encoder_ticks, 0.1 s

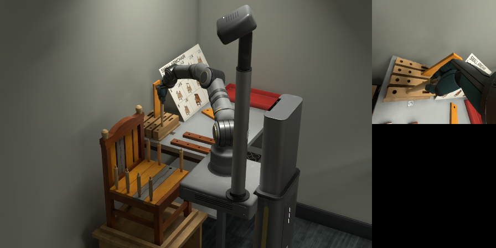R joints 52 56 29 60 -36 34 17, 575 -368 499, 0 0 -100, 81 -58 0, 5, tips 13 28 104, 13 52 105, 5 38 53. Torso joints 570. Base. Camera -774 1883 1782, 42 -77 -47, -88 -48 0
2643,2682,2381,2730,1640,2437,2239,5,13,28,104,13,52,105,5,38,53,570,0,0,2048

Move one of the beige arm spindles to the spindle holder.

2638,2689,2369,2743,1634,2415,2250,0,14,39,100,15,41,101,5,38,53,570,0,0,2048
